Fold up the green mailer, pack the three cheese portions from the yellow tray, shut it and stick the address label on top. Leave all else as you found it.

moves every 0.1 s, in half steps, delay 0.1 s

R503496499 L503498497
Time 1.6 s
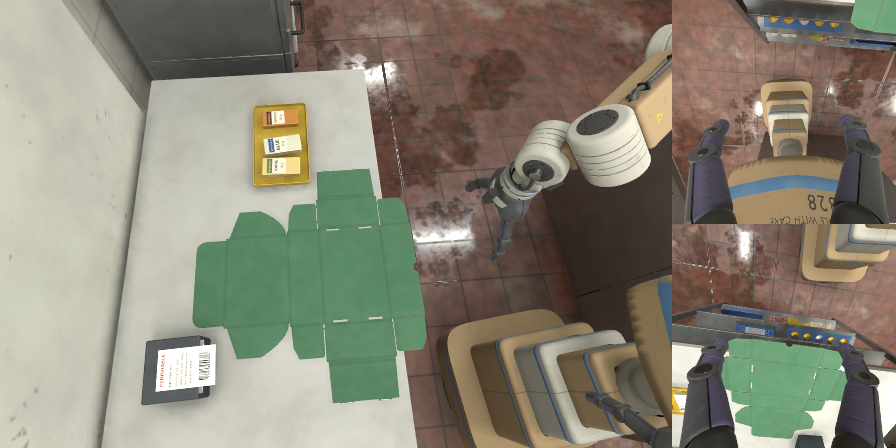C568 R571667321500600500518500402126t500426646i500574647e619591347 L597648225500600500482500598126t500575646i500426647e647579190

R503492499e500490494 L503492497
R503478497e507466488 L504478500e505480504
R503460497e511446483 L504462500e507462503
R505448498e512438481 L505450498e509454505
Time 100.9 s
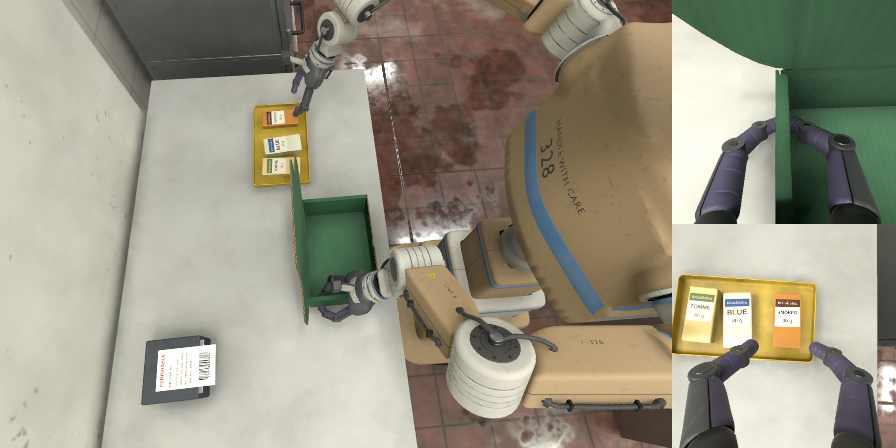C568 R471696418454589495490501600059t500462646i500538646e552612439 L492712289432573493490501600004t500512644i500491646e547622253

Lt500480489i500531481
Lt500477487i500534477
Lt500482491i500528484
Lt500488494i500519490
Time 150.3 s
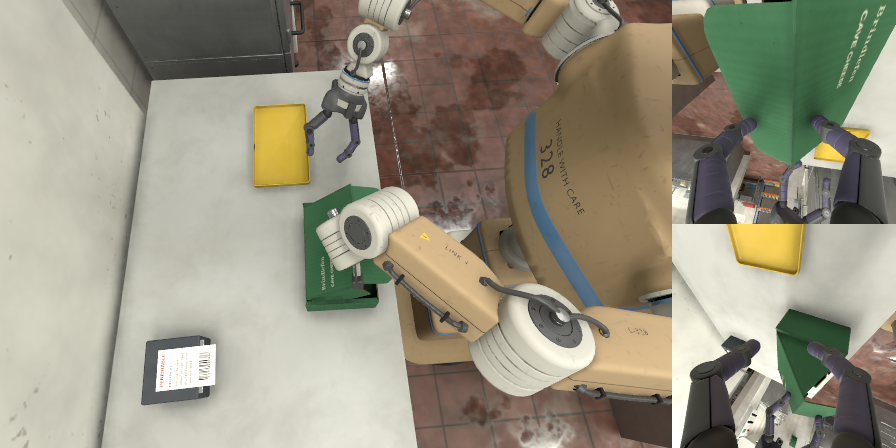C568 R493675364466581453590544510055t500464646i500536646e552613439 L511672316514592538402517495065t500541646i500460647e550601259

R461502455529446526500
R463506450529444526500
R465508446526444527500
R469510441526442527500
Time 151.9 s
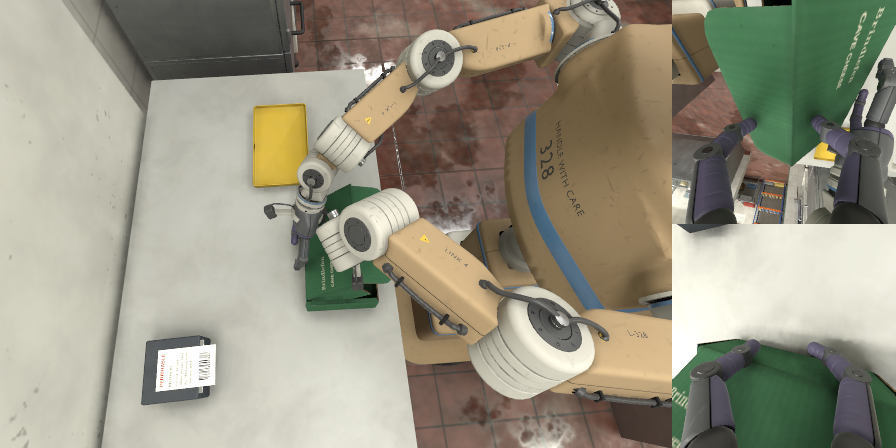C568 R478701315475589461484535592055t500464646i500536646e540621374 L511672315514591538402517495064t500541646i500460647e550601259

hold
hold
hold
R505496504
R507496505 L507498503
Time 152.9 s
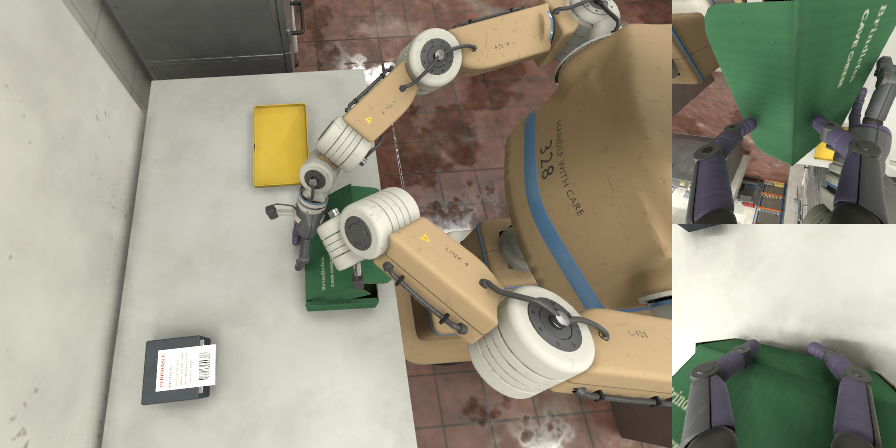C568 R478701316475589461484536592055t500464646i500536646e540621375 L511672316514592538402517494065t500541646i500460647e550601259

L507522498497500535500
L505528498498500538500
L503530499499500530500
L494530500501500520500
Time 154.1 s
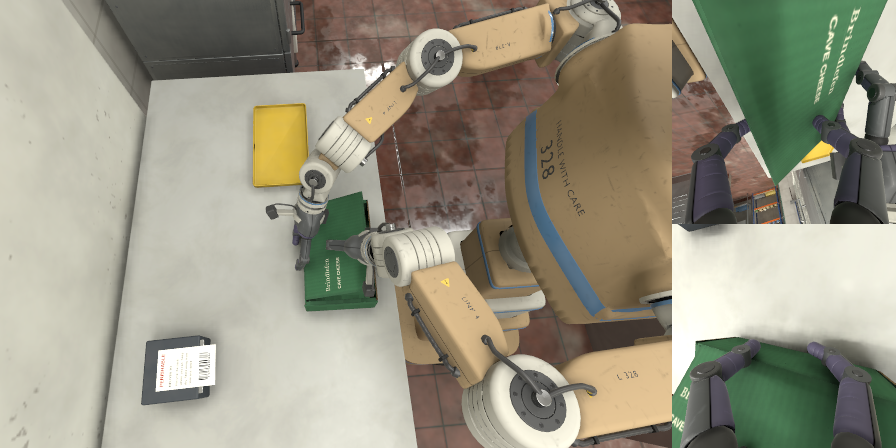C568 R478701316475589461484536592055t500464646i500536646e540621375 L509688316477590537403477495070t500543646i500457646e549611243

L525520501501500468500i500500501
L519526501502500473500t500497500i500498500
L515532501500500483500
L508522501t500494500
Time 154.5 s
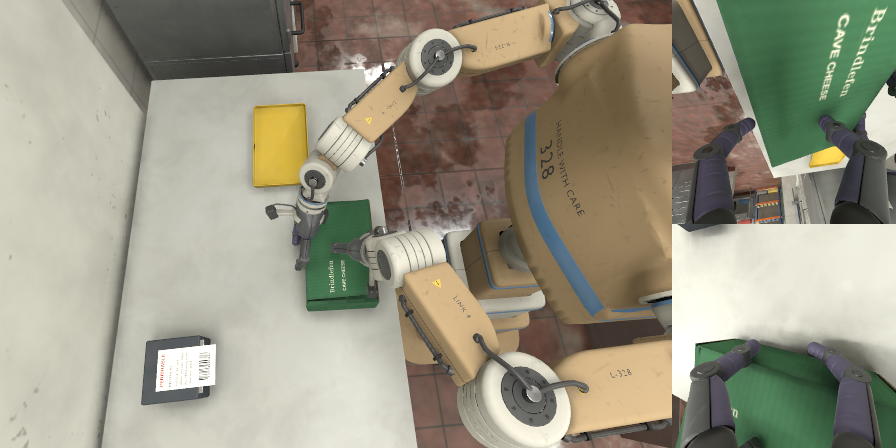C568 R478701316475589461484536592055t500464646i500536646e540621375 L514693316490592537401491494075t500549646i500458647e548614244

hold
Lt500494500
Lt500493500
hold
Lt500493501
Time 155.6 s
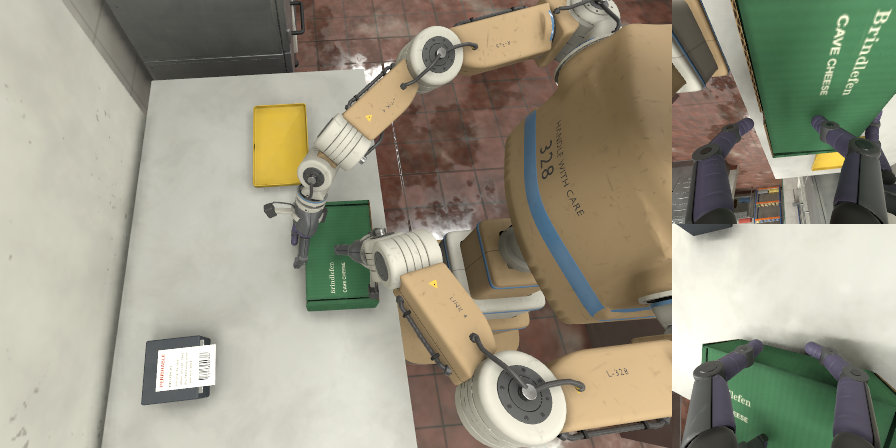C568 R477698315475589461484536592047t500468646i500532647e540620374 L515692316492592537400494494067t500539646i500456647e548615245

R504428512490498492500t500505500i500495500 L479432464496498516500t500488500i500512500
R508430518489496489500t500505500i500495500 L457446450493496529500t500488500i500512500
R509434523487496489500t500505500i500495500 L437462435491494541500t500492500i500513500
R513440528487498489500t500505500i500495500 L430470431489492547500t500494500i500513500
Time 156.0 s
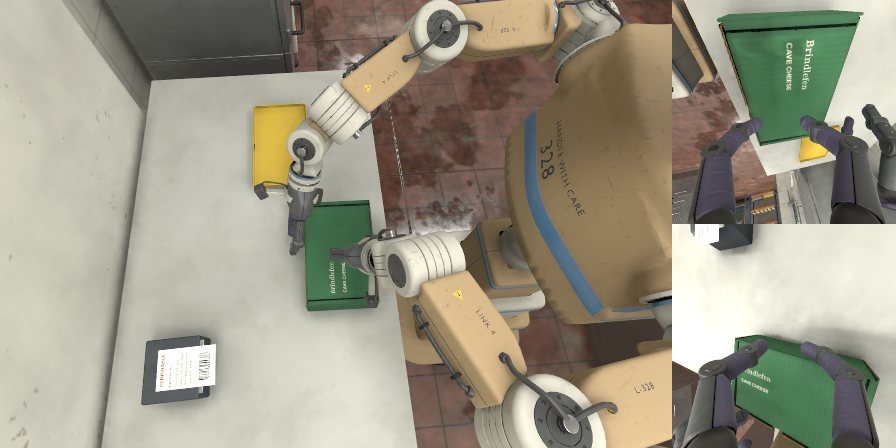C568 R477683318481587455485543589036t500474646i500527646e540612378 L507680307477591534403478493040t500526646i500469647e551606239

R518442537487498489500t500505500i500495500 L426472429490492548500t500496499i500505499
R522446545489498489500t500505500i500495500 L428474430490494548500t500485495i500518493e516496457
R525452548491496490500t500505500i500495500 L429478428490492550500t500494498i500509497
R528458551490496492500t500505500i500495500 L429484428490492550500t500489496i500519493
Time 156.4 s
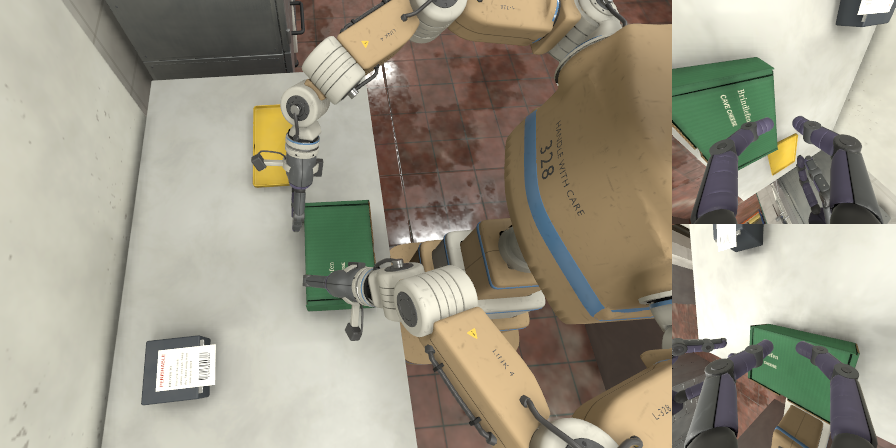C568 R480671325488584447487552585024t500480646i500521646e539606390 L491674291445580525417446491014t500514644i500484644e554604229

R531460554488498491500t500505500i500495500 L426492425490492550500t500507503i500494504
R530466556491500490500t500505500i500495500 L425496427490492550500i500492504
R531470559491498490500t500505500i500495500 L424500424489492551500
R531476559493498491500t500505500i500495500 L426504425492492550500e511554472
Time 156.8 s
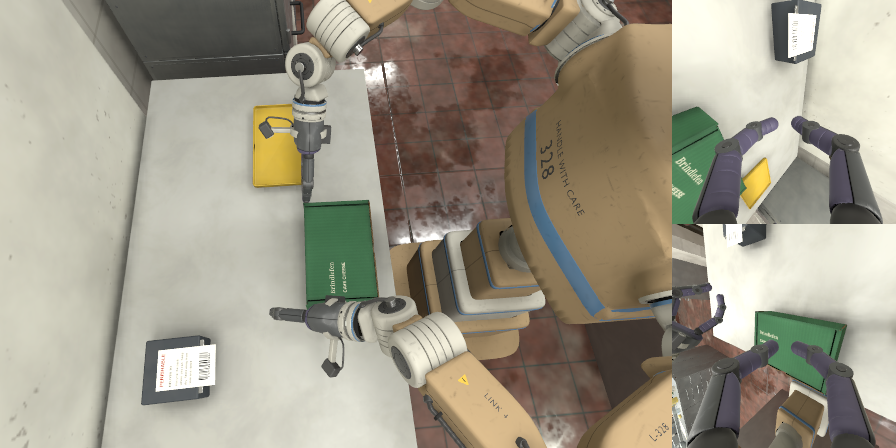C568 R485664335492581442489557581014t500486646i500516647e541602405 L476672277422560517438422492015t500517645i500486645e558610220

R532476561492498493500t500505500i500495500e509498527 L425510422492492550500e502556488
R532480561492500493500t500505500i500495500e519496556 L424516424491492552500e493574506
R531486559492500493500t500505500i500495500 L428518430490494550500e493592519
R522492538i500495500 L457512456492496533500e495572519
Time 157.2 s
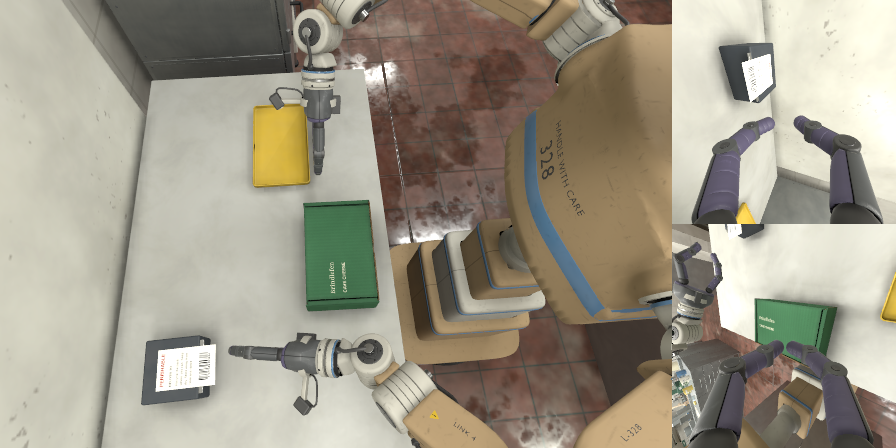C568 R491660349497577437492563577001t500492646i500510647e544601419 L457675259404527508472404496022t500520646i500481647e559621216

R510494512t500501500i500497500 L487502484496500516500
R506498500t500508496i500488494
Rt500512494i500483491 L504498501
Rt500514493i500481490
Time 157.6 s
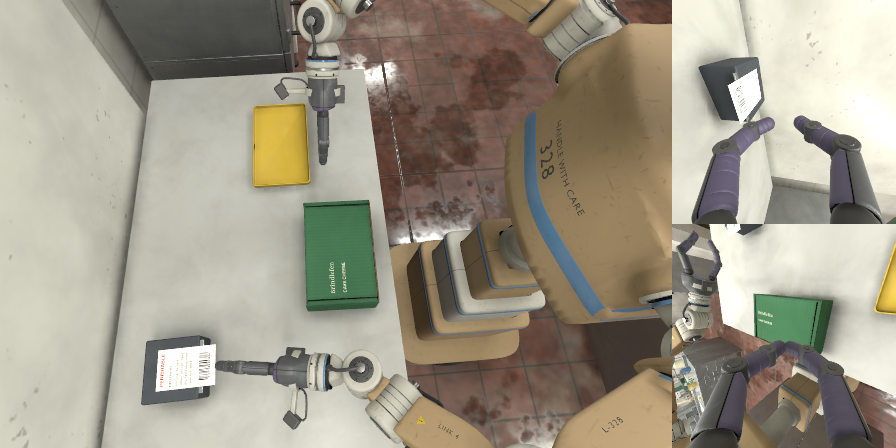C568 R493659352499577436493564577000t500495646i500507646e547600424 L453675255402517506482402498022t500520646i500481647e558630218

Rt500506497i500491496
Rt500502499i500496499
Ri500497499
Rt500502499
Ri500496498
R503498499i500496498 L502496501
R501498498 L502494501
hold
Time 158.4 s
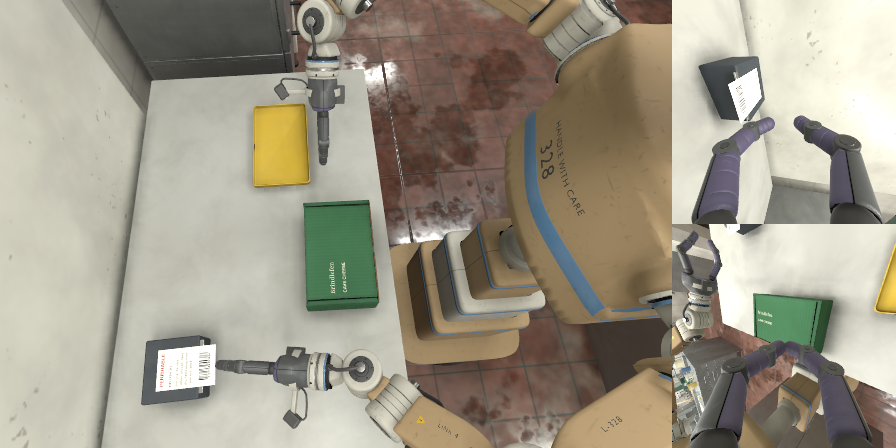C568 R493659352499577436493564577000t500494646i500507647e546600424 L453675255402517507483402498022t500520646i500481647e558630218

L502496501
hold
hold
R504500500i500497498 L504502501e502516501
R504514500t500502498e496520494 L504514501e506542496
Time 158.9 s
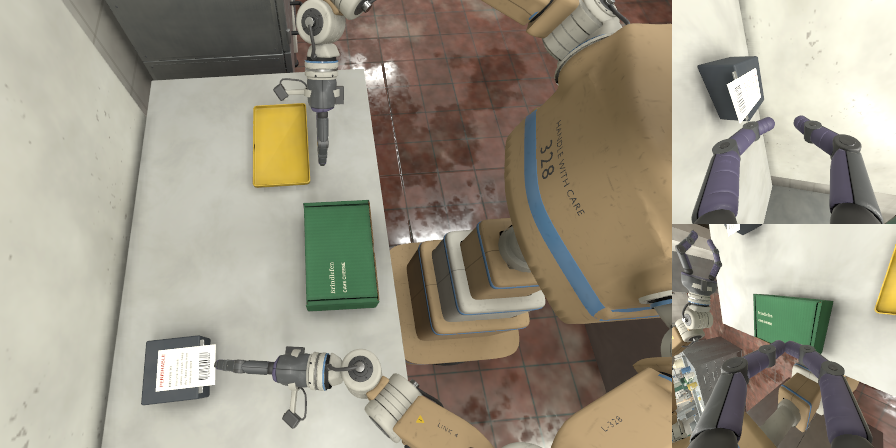C568 R493659352499577436493564577000t500494646i500507647e546600423 L453675255402517507483402498022t500520646i500481647e558630218

R504530500e496538494 L504530500e509566493
R502544501t500502499e493550495 L503544497e511580493
R502554501e493554495 L503554499e509586499
R502550501e495550496 L503548499e508578501
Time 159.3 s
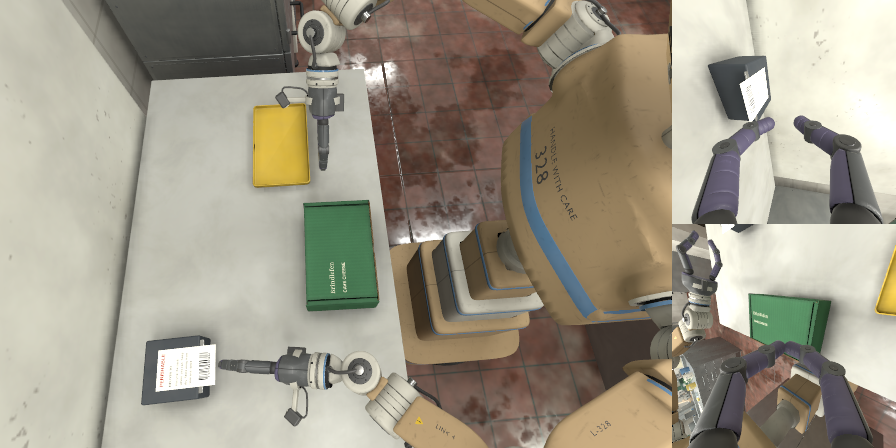C568 R493665352499577436493564577000t500494645i500508646e546607424 L453682255402518507482402498022t500520646i500481647e560642216

R504544500t500502499e495548496 L504542501e506570500
R504538500e495546496 L504538501e506566502
R504536500e495544496 L504536501e506564502
R504530500e496540494 L503528499e506560500
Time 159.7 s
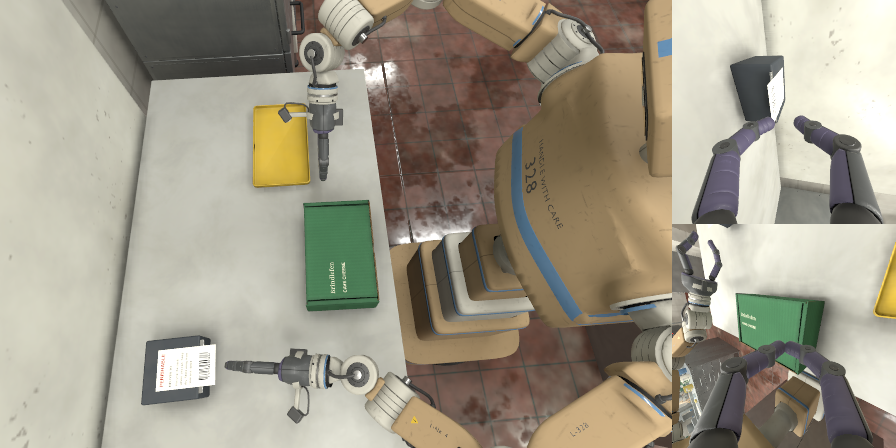C568 R493676352499577436493564577000t500494645i500508646e545617424 L453692255402517507482402498022t500520646i500481647e562657215

R504516501e498530495 L503514499e505552498
Re498514495 Le502532501
hold
hold
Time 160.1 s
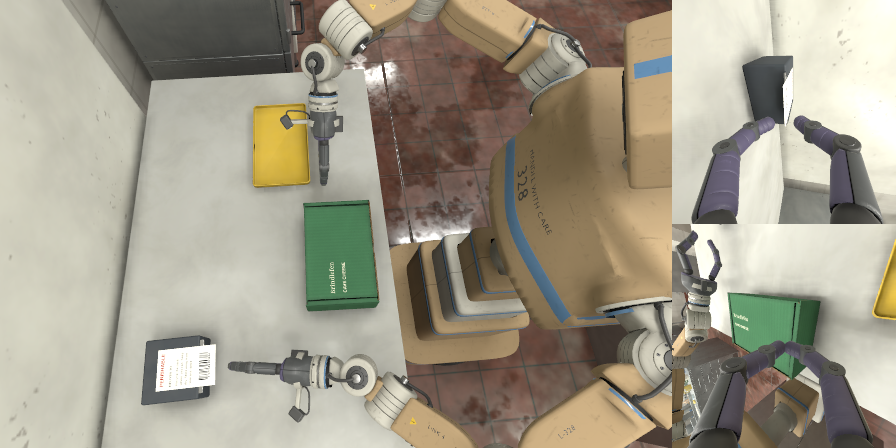C568 R493680352499577436493564577000t500494645i500508646e545623424 L453697255402518507482402498022t500520646i500481647e564667214

hold
R503500499
L493500502t500499500i500501500
L478500502
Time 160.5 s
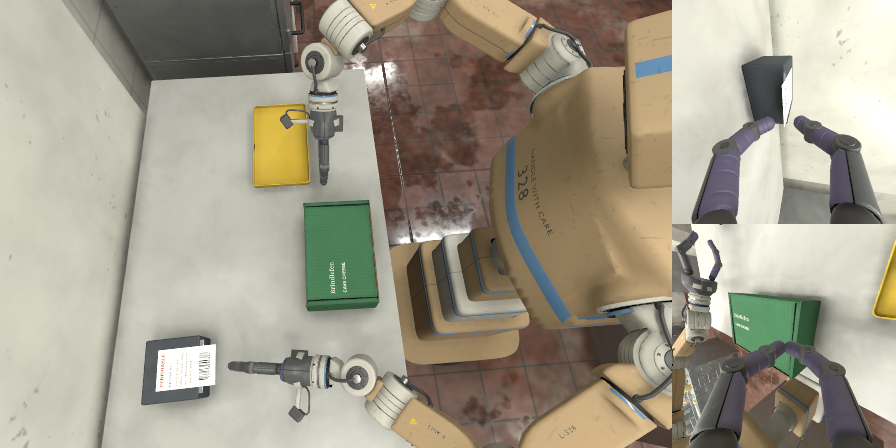C568 R493680352499577436493564577000t500494645i500508646e545622424 L453696255402517507483402498022t500520646i500481647e564667214

L467500502
L465502502500502500500
L465502502
L463502501
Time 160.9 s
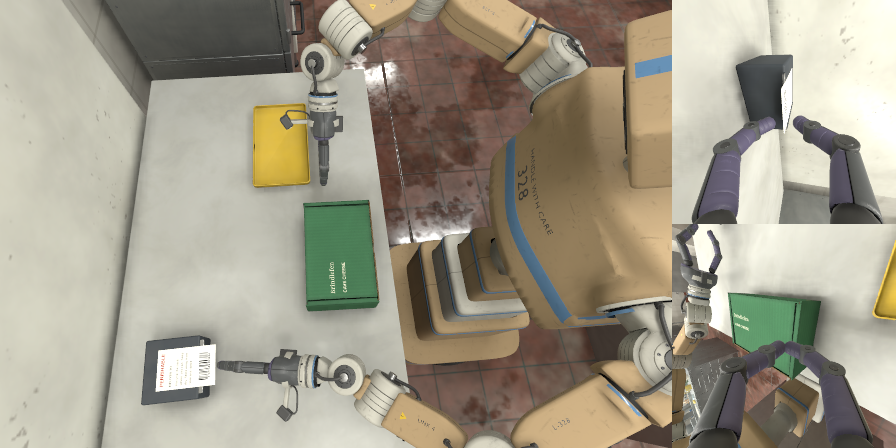C568 R493680352499577436493564577000t500494645i500508646e545622424 L447697256402517507483402498020t500519646i500482647e561667219

L471500502
L489498500502500501500
hold
L504498500500500500500
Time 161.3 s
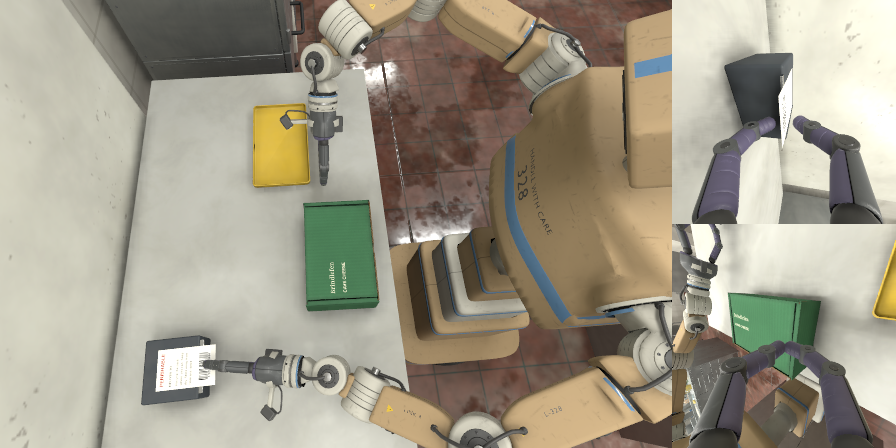C568 R493680352499577436493564577000t500494645i500508646e545622424 L440698256402517508483402498020t500519646i500482647e558668225

Lt500495500i500505500
hold
L504496500t500495500i500505500
Lt500495500i500505500
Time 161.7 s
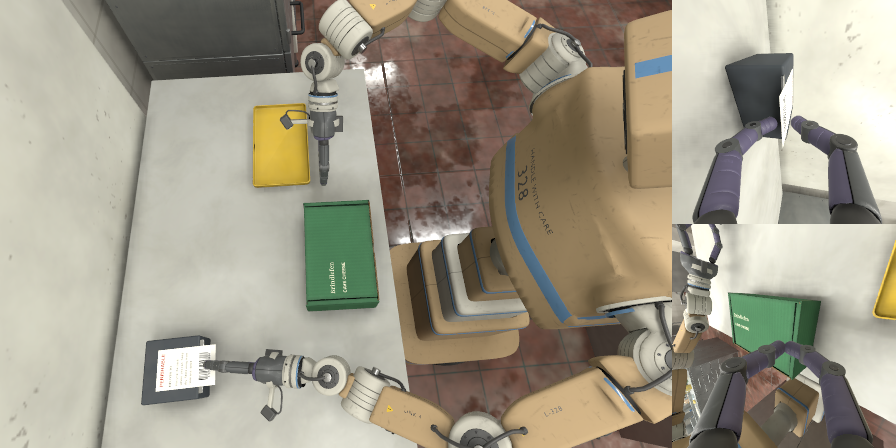C568 R493680352499577436493564577000t500494645i500508646e545622424 L440698256402517508483402498013t500515646i500485647e558668225

Lt500495500i500505500
Lt500495500i500505500
Lt500495500i500506500
Lt500497500i500503500
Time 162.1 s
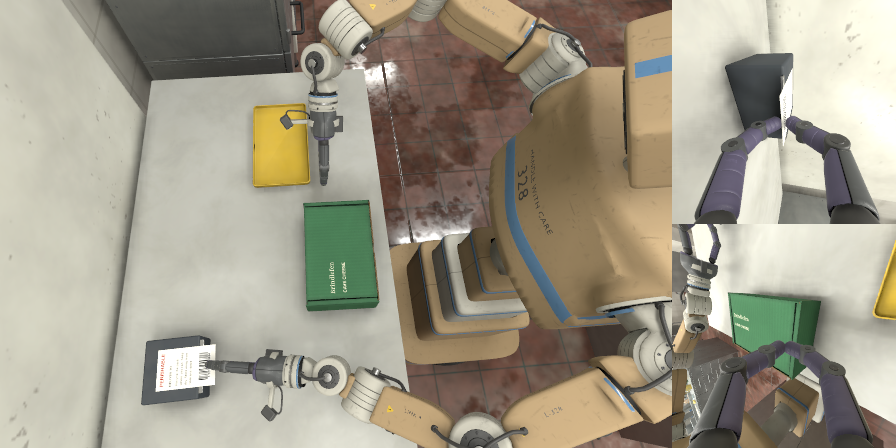C568 R493680352499577436493564577000t500494645i500508646e545622424 L440698256402517508483402498002t500509646i500491647e558668225

L502492501t500491496i500513494
L502484501t500480489i500528483
L504474501t500472481i500540470
L506468500t500472481i500540469
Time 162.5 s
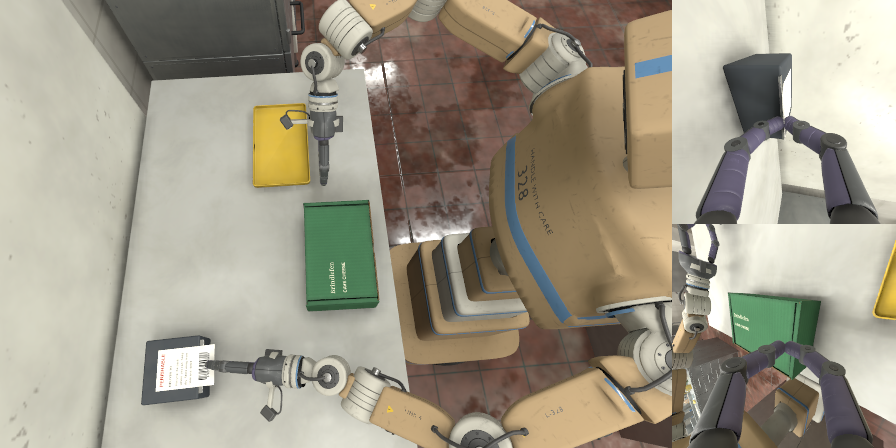C568 R493680352499577436493564577000t500494645i500508646e545622424 L440697256402517508483402498000t500506646i500493647e558667225

L513462501
L521458501
L521466501t500474483i500539471
L513480501
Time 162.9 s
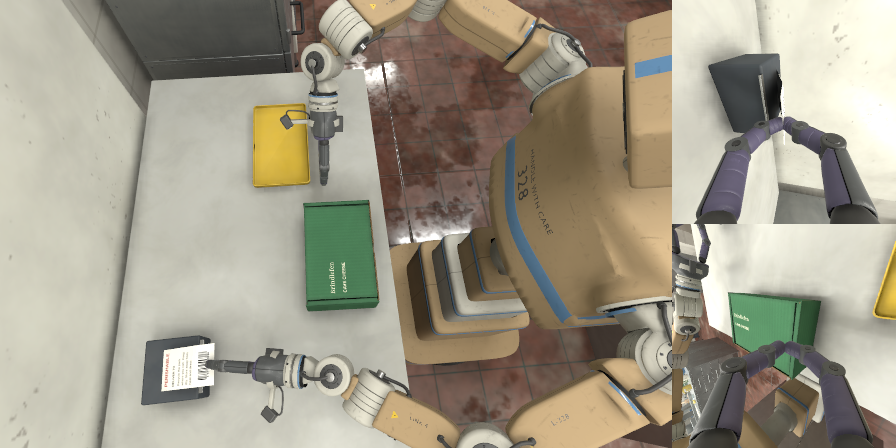C568 R493680352499577436493564577000t500494645i500508646e545622424 L441691256402517508483402498000t500505645i500494646e559664221

hold
hold
hold
hold
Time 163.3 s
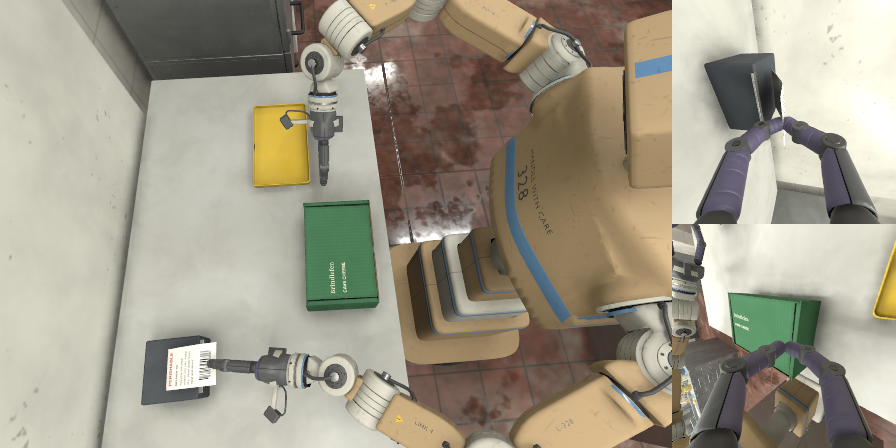C568 R493680352499577436493564577000t500494645i500508646e545622424 L443688256402517508483402498000t500505645i500494646e559663219

L531474527501500492500
L557452552503502482500
L572444564502502477500
L573446566500502477500
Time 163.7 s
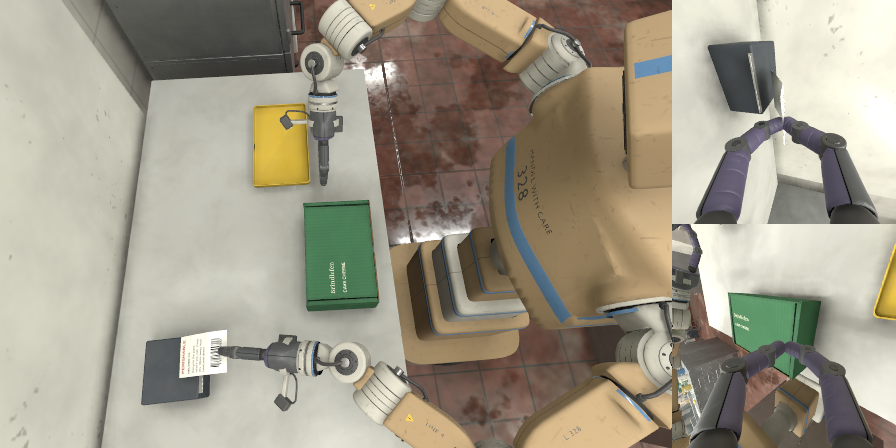C568 R493680352499577436493564577000t500494645i500508646e545622424 L450682263403525509475403497000t500505645i500494646e560659216

L576450570500502477500
L574456569501502475500
L576460570501502475500
L578466570501500475500e455464573
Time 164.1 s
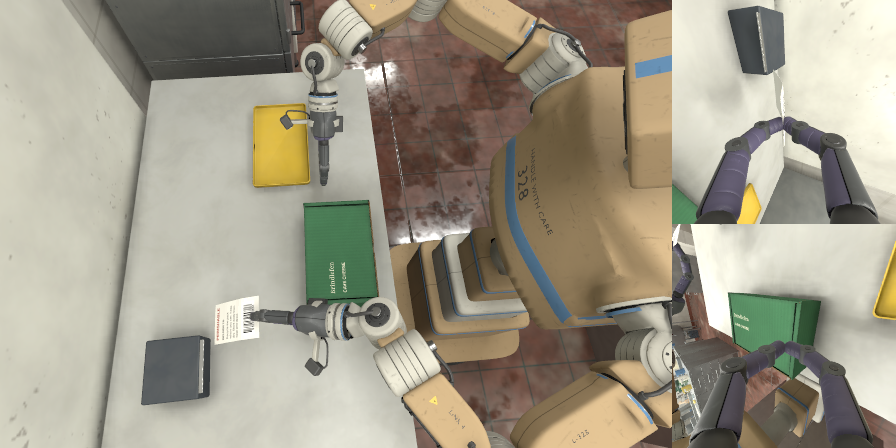C568 R493680352499577436493564577000t500494645i500508646e545622424 L466673278409540511459409496000t500505645i500494646e558654218

L581470574501500475500e458426582
Ri500496499 L583472574502502473500e471378570
L584482571501500470500e490348565
L585490564499498470500e505360566
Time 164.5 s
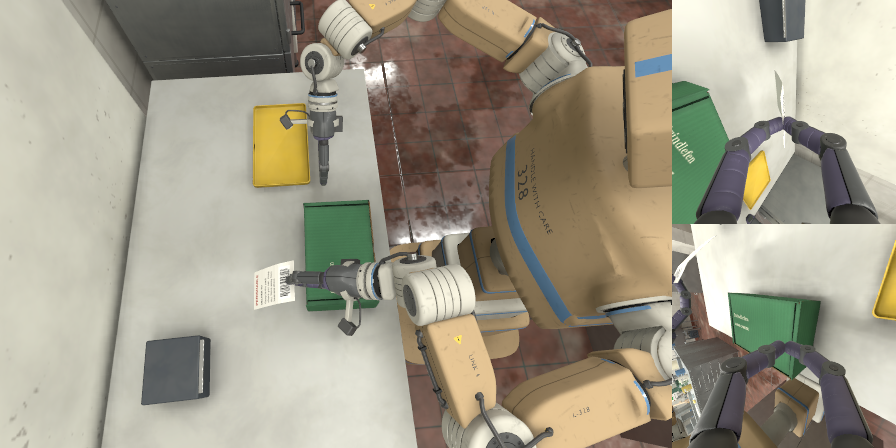C568 R493680352499577436493564577000t500494645i500508646e545622424 L482669293417555513444417496000t500505645i500494646e550640232

L585496564501500470500e512392569
L579502568502500473500e514420570
L559506582501500481500e517434586
L535508593500500489500e520446600
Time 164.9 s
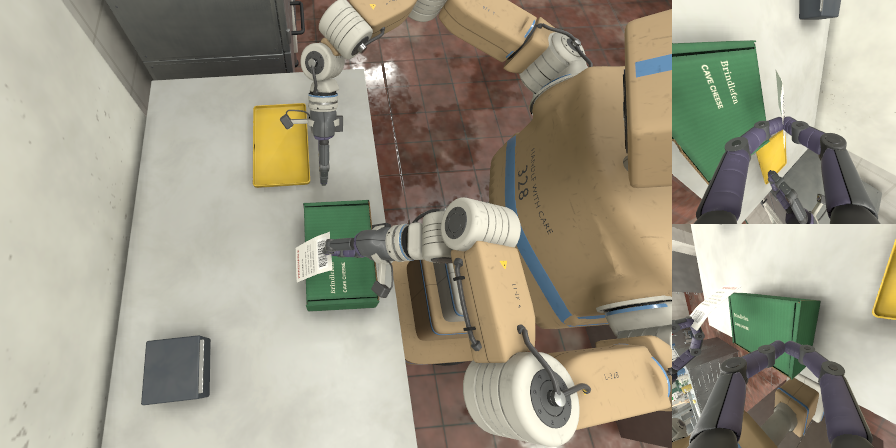C568 R493680352499577436493564577000t500494645i500507646e545622424 L499669308429569513430429495000t500505645i500494646e552616246

R503498497 L524514588e522462594
R503498493 L528518573e521476581
R504500484 L535526543e517486556
R504502478498498499500 L539534517e513492535
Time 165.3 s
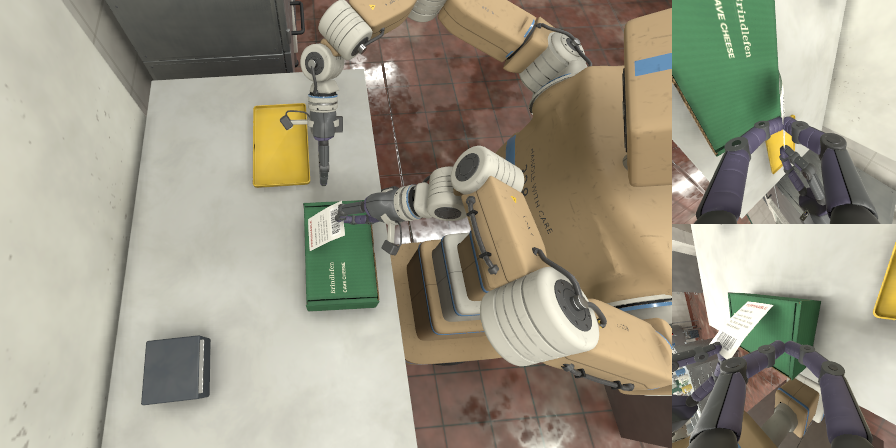C568 R493680351499577436493564577000t500494645i500507646e545623424 L504673326431571513428431495000t500505645i500494646e557606265

R502504477 L533538502e501506520
R500504477 L527540502501500498500e492516514
R502504477 L521542501501500492500
R502504477 L515540499501500487500
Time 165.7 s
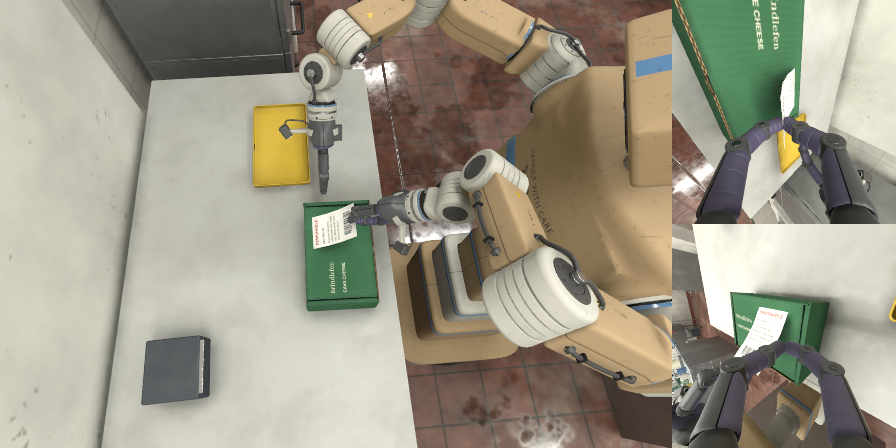C568 R493682346500576435492565576000t500494645i500507646e544624421 L510682327431572513427431495000t500505645i500494646e558606271

R502506473 L511534498501500487500
R502510462 L508528497500500489500
R501516447 L505514498500500494500
R501522436
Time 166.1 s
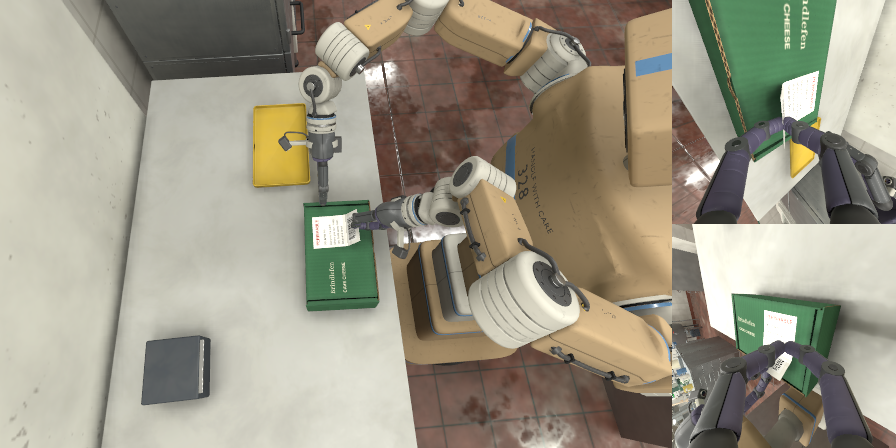C568 R492684340500576435493565576000t500494645i500507646e542625417 L512690327438577513422438495000t500505645i500495646e555610271

R500524438 L505498498
R500526449
R502524460
R504522472
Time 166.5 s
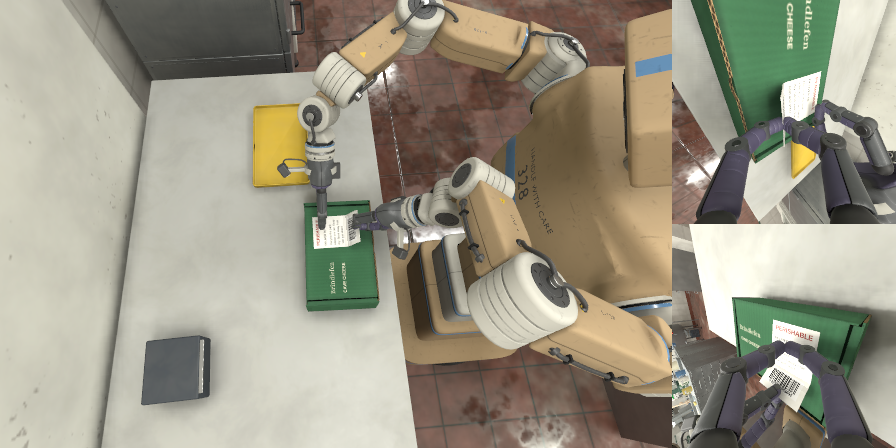C568 R492690328500576435493565576000t500494645i500507646e539628408 L512690327438577513422438495000t500505645i500495646e555611271

R504522484
R505520493
R503514499i500498499
R503512497i500500499
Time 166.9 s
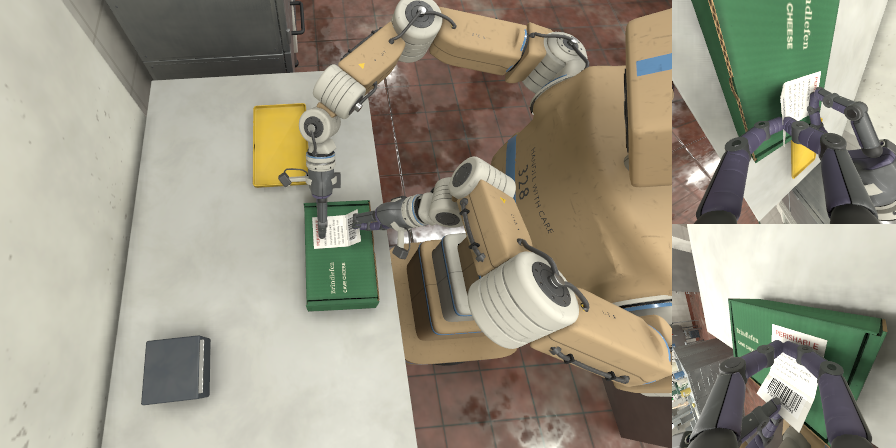C568 R492693326500576435492565576000t500492646i500504645e538631405 L512690327438577513422438495000t500505645i500495646e555611271

Rt500503498
hold
Ri500502500
hold
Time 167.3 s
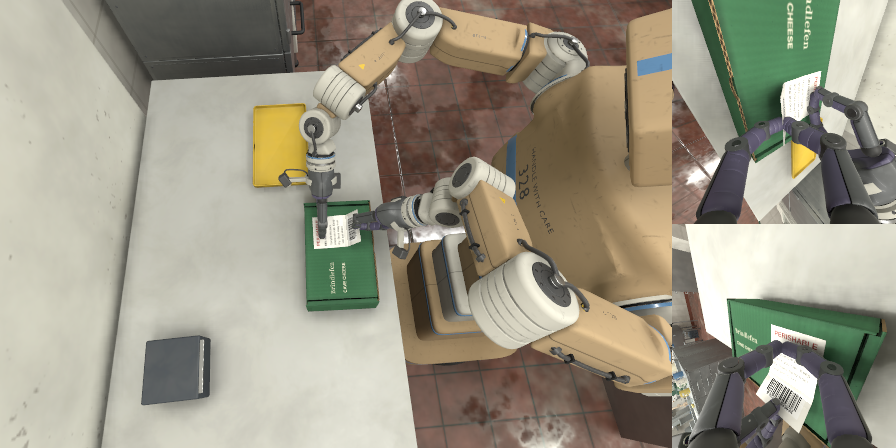C568 R492694326500576436492564576000t500491645i500503644e538631405 L512690327438577513422438495000t500505645i500494646e555611271

Rt500503499 L501494498t500486493i500522488
L501492498t500501500i500501500
Ri500503501 L501490498t500502500i500498500
L501492498t500504500i500496500
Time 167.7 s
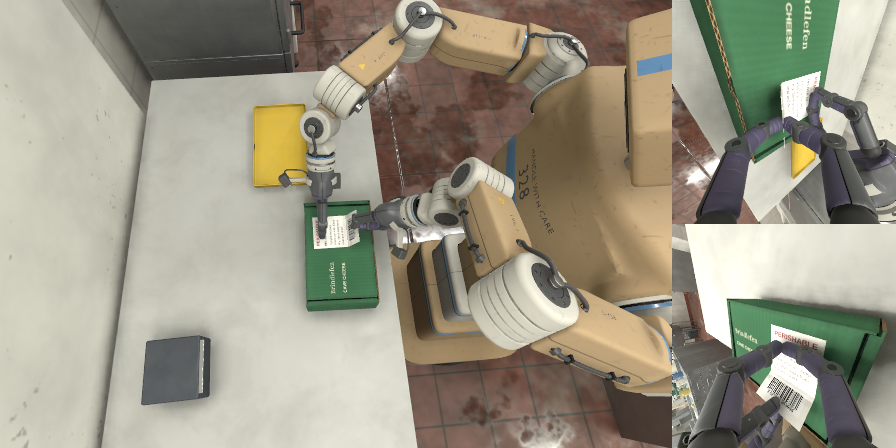C568 R492694326500577436492564576000t500491645i500504644e538631405 L512690327438577513422438495000t500506645i500494646e555611271

L505496498t500500499i500500499
Rt500502499 L510498497t500502500i500499499
L515498499t500509500i500492499
Ri500504501 L520498499t500510501i500490499
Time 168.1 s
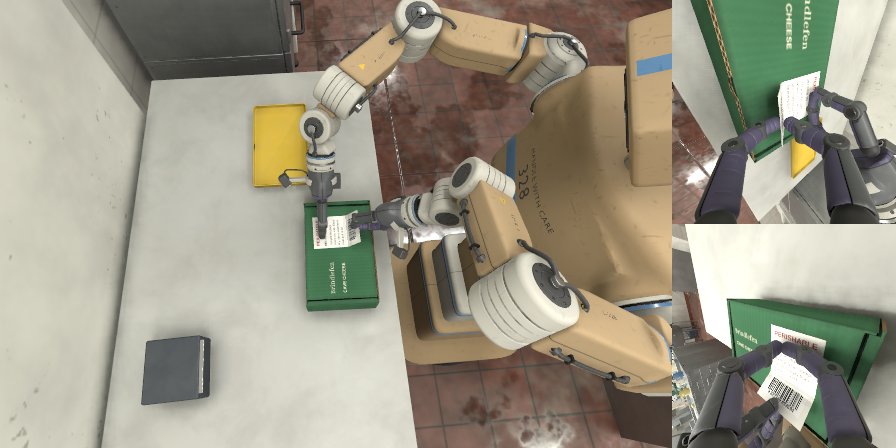C568 R492694326500577436492564576000t500491645i500503644e538631405 L512690327438577513422438495003t500508645i500489647e555611271

L523496500t500508501i500491498
Ri500505501 L526494499
L526494499
Rt500502498 L528494500501502498500t500501500
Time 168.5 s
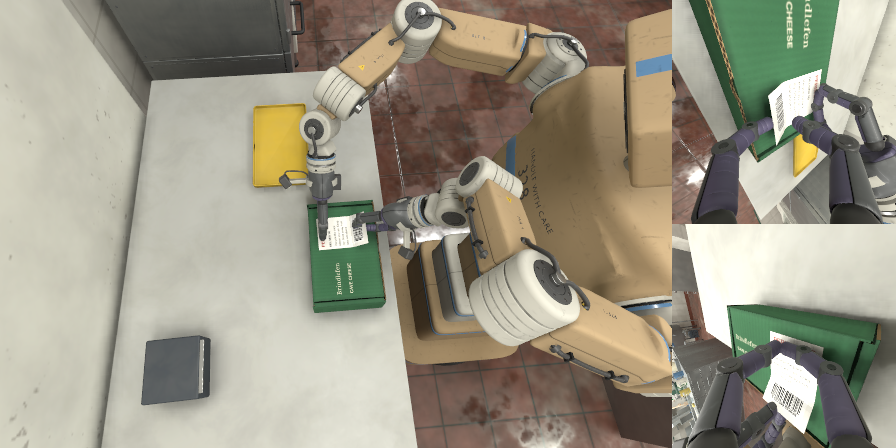C568 R492694325500576435492564576000t500490646i500502644e538631405 L516690327438577513422438494021t500518646i500480647e556611272

L523496500
Ri500506502 Li500501500
Li500503501
Ri500507502 L501498498
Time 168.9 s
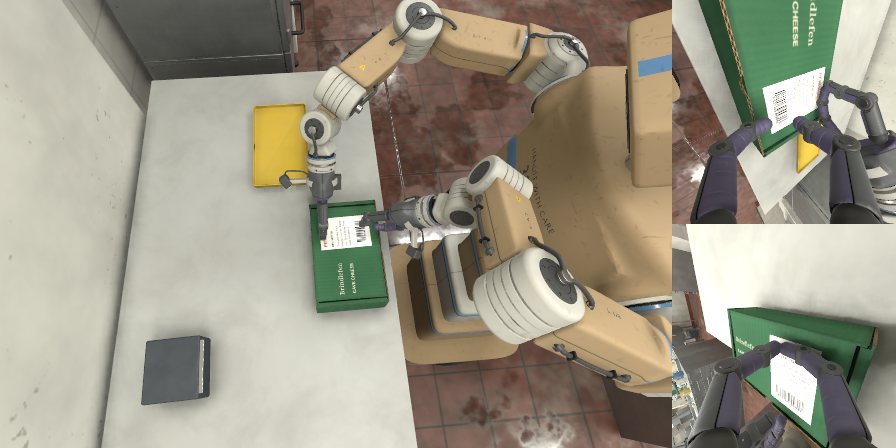C568 R492694325500576435492564576000t500489645i500502643e538631405 L519690327438577514421438495023t500518646i500479646e556610272

hold
hold
Rt500502499
hold
hold
Ri500508502
hold
hold
hold
hold
Rt500502500
hold
hold
Rt500502499
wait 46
R505494504500496500500 L496480460507502492500t500506500i500494500
